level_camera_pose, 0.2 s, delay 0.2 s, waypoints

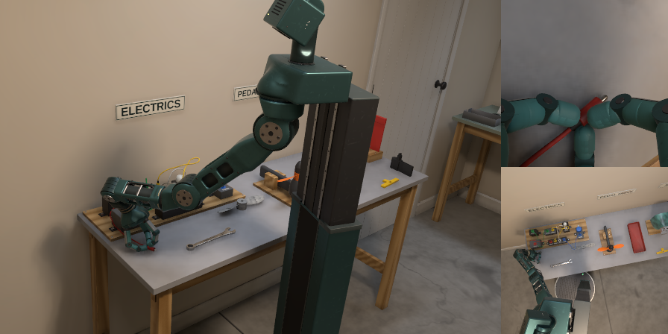R -249 967 1442, 49 84 -24, 0 -28 -96, 10, tips 0 -14 137, 10 6 135, -12 7 137. Base. Camera 1773, 4 41 91, 100 -9 0
R438742611549584476500472404010t500500500i500500500m500500500 B500500500

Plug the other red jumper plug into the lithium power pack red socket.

R438741611549584476500472404004t500501498i499499499m504498496
